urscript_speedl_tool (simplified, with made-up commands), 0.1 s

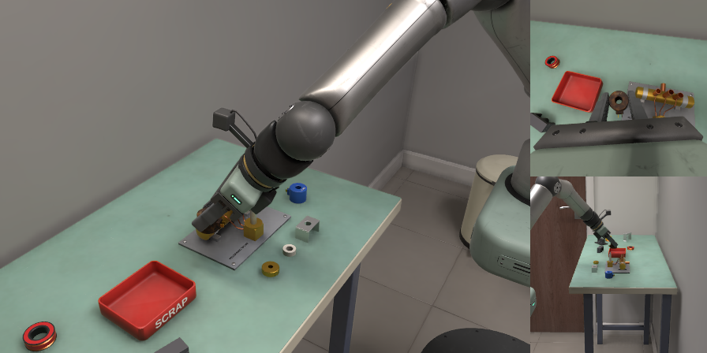R -88 460 644, -64 75 20, 30 0 95, 33. Camera 560, 0 52 86, 100 0 0

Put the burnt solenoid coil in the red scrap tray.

speedl(in_tool([0.046, -0.213, 0.133, 0.41, -0.07, -0.53]), a=5)
rq_move(191)
